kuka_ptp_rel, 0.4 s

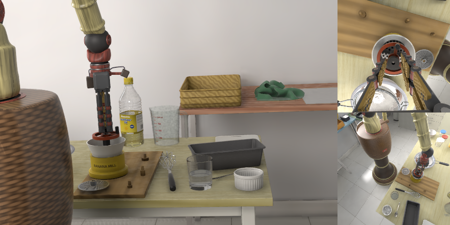R joints -11 41 25 84 0 30 -118, 636 122 183, 0 0 -100, -77 -63 1, 35. Torso joints 400. Base. Camera -827 -961 595, 85 49 -21, 49 -87 -6

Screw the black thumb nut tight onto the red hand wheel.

PTP_REL {A1 -0.03, A2 -0.04, A3 0.07, A4 -0.08, A5 -0.15, A6 0.17, A7 -8.15}
GRIP(24.2)
